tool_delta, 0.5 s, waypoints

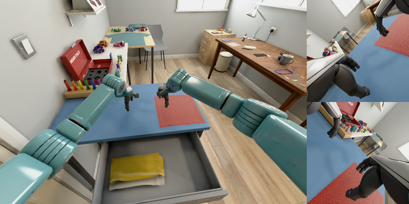R 58 473 536, 1 100 0, -31 0 95, 66, tips 15 6 125, 21 87 125, 4 88 126. L -130 473 511, 1 100 0, -4 0 -100, 65, tips 15 -7 125, 21 -87 126, 4 -87 126. Base. Head -8 42. Camera 1391, 0 67 74, 100 0 0

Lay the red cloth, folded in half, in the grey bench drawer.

R498500500500500500501t500500500i500500500m500500500 L503500500500500500501t500500500i500500500m500500500 B501374498 E499500
